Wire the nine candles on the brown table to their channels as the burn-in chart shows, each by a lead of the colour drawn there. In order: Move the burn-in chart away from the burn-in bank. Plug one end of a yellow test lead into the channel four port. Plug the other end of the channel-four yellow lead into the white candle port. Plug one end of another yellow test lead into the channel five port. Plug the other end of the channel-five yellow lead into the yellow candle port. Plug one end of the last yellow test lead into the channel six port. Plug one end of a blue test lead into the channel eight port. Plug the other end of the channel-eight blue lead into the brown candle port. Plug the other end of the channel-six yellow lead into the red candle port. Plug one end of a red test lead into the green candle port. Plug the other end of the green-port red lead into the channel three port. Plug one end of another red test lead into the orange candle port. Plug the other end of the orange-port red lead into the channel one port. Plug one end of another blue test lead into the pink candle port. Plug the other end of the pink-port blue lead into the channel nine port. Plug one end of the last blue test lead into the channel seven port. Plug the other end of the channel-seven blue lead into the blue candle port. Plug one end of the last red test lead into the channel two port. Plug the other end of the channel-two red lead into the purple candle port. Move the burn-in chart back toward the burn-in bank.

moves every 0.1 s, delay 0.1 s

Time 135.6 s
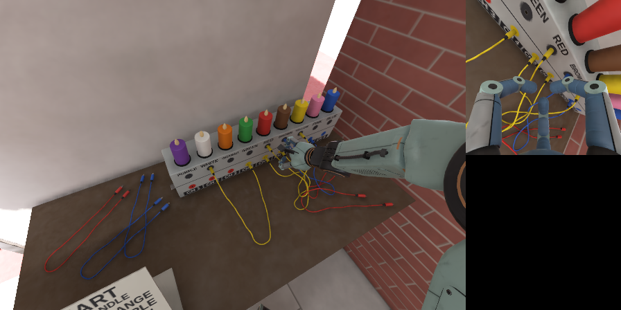C551 R558638357478572565575470559024t500480633i517510633m483510633e564527260 E530551

R534504486504523509500
R531505488504523506500
R530506489504523504500
R529506490504523502500
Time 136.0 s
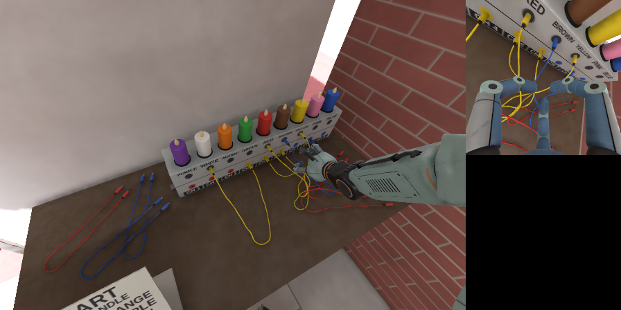C551 R573639351492567574593479529024t500480633i517510633m483510633e568526256 E530551

R528508491502523500500
R527509491501523498500
R527509491500523496500
R526509492499523495500
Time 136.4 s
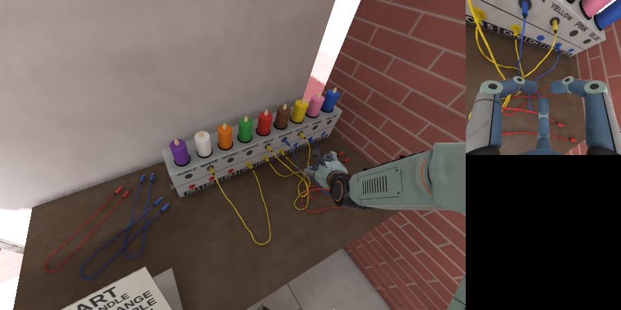C551 R586642346517564575598480495024t500480633i517510633m483510633e568526258 E530551

R525510492497524495500
R525511493496524496500
R525512494495524497500
R525513494494525497500
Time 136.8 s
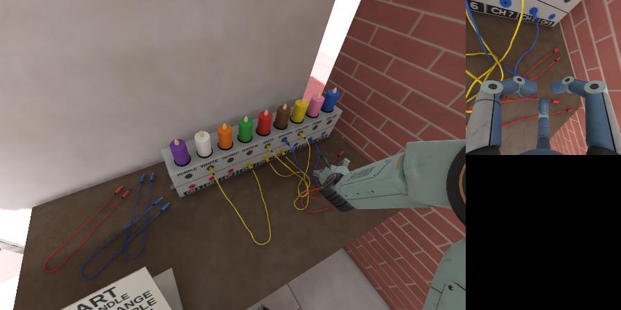C551 R599647342545564562589473464024t500480633i517510633m483510633e566530262 E530551

R525513494493527499500
R525514495493527502500
R525515495494527505500
R525515495494526507500
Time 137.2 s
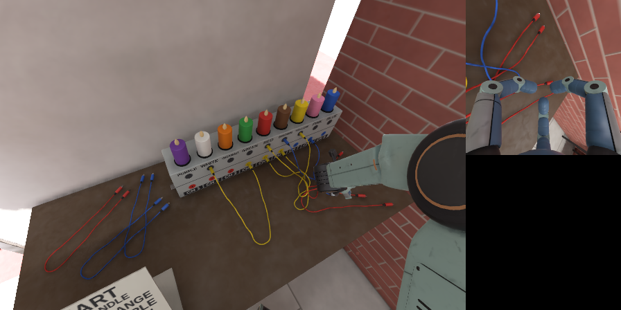C551 R609651339563568539572467439024t500480633i517510633m483510633e565537269 E530551

R522515496496523509500
R520514497497519509500
R517513497498513506500
R513512498499508504500
